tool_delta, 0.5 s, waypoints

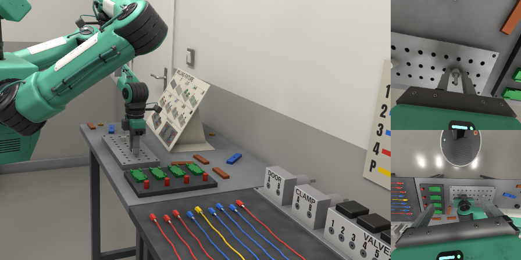R -263 212 1321, 0 100 0, -58 0 81, 110. L -192 508 1405, -1 100 0, 41 0 -91, 30. Base. Camera 549, 2 29 96, 100 -6 0

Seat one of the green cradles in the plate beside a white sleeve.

R500499501500500500500 L496480422500500500500 B500500500
